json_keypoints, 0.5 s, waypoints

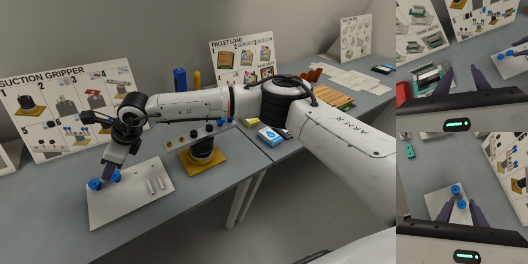R 525 122 79, 18 48 -86, 94 -35 -1, 47. L 456 406 212, 54 -5 -84, -10 -100 0, 55. Base. Camera 148 -28 523, 68 -24 -69, -34 -94 0
{"right": {"points": [503.8, 63.7, 181.8, 493.7, 133.6, 79.2, 556.2, 110.1, 78.7]}, "left": {"points": [390.8, 412.7, 312.2, 452.3, 369.2, 211.6, 459.6, 443.6, 211.7]}, "base": [0.0, 0.0, 0.000]}

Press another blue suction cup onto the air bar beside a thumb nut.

{"right": {"points": [504.8, 65.8, 141.1, 495.9, 134.6, 37.7, 558.1, 110.5, 37.8]}, "left": {"points": [390.8, 413.0, 312.1, 452.3, 369.5, 211.5, 459.6, 444.0, 211.6]}, "base": [0.1, 0.1, 0.000]}
